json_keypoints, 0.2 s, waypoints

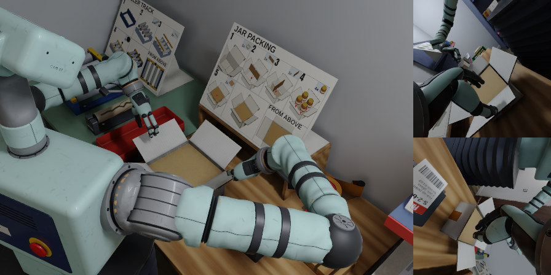R 398 -251 225, 57 34 -74, -64 75 -15, 4, tips 13 31 105, 17 48 105, 4 48 105. L 466 88 197, -6 -13 -99, 42 90 -14, 56, tips 13 -5 104, 18 -73 105, 4 -74 105. Base. Camera -361 -507 1084, 67 31 -68, 43 -90 0
{"right": {"points": [328.8, -291.8, 314.2, 405.3, -259.9, 226.6, 389.8, -241.7, 223.1], "thumb": [12.8, 31.0, 104.6], "index": [17.4, 47.7, 105.4], "middle": [3.5, 47.7, 105.4]}, "left": {"points": [472.7, 103.1, 316.2, 481.5, 121.9, 192.1, 449.8, 53.8, 202.7], "thumb": [12.6, -5.0, 104.1], "index": [17.8, -73.3, 105.1], "middle": [3.5, -73.7, 105.3]}, "base": [0.0, 0.0, 0.000]}

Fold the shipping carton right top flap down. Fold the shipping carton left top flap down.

{"right": {"points": [327.8, -299.6, 265.7, 404.6, -264.6, 179.7, 390.2, -245.2, 178.1], "thumb": [12.7, 30.9, 104.8], "index": [17.4, 47.6, 105.6], "middle": [3.5, 47.5, 104.9]}, "left": {"points": [473.0, 104.7, 316.2, 482.3, 123.7, 192.1, 450.6, 55.4, 202.5], "thumb": [12.8, -4.8, 104.1], "index": [17.8, -73.4, 104.9], "middle": [3.5, -74.0, 105.3]}, "base": [-0.1, 0.0, 0.000]}
